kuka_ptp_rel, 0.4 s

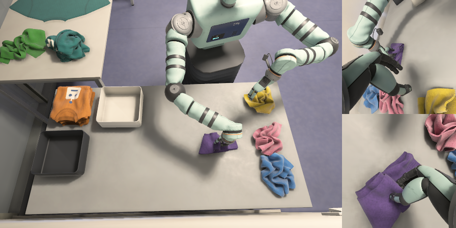R joints 79 39 -63 68 108 -103 -1, 585 -174 793, -13 -57 -81, 18 79 -58, 12, tips 13 27 104, 18 51 105, 3 51 105. L joints 77 51 -50 122 102 -90 47, 439 40 932, -4 7 -100, -45 89 8, 39, tips 12 -14 104, 18 -65 105, 3 -65 105. Torso joints 176. Base. Camera 831 -449 1797, -42 8 -91, 26 96 -3

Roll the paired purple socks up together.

R: PTP_REL {A1 -6.59, A2 4.09, A3 7.87, A4 4.86, A5 -0.22, A6 10.62, A7 -8.54}
R: GRIP(26.6)
R: SET_thumb({thumb_x 0.3, thumb_y -6.3, thumb_z 0.5})
R: SET_index({index_x 0.0, index_y 5.5, index_z 0.4})
R: SET_middle({middle_x 0.0, middle_y 5.3, middle_z 0.0})
L: GRIP(38.6)
